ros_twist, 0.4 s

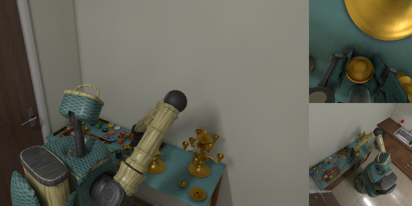R 536 102 20, -1 0 -100, -93 -37 1, 42. Camera -463 -869 1174, 68 57 -46, 66 -75 4

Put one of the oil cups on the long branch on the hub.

twist: {linear: {x: 0.001, y: 0.000, z: 0.038}, angular: {x: 0.00, y: 0.00, z: 0.00}}
gripper: {position: 0.032}
